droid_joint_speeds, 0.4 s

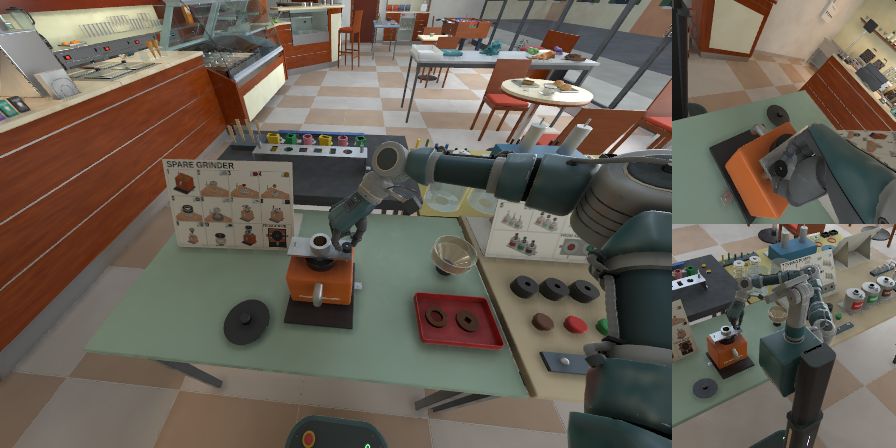R joints 101 30 -109 91 136 -62 -73, 483 13 201, -2 -1 -100, -46 89 0, 10, tips 15 29 124, 16 65 125, 7 45 63, -10 42 57, -22 42 51. Torso joints 693. Base. Head 6 46. Camera 134 4 636, 69 7 -72, 10 -99 0

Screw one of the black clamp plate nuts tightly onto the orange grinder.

[0.19, 0.15, -0.22, 0.33, -0.18, 0.58, 0.76, 1.00, 0.000, -0.023, 0.009, -0.006, 0.027, 0.008, 0.000, 0.000, 0.000, 0.001, 0.003, -0.004, 0.000, 0.000, 0.000, 0.002, 0.000, 0.000, 0.000, 0.00, 0.00]
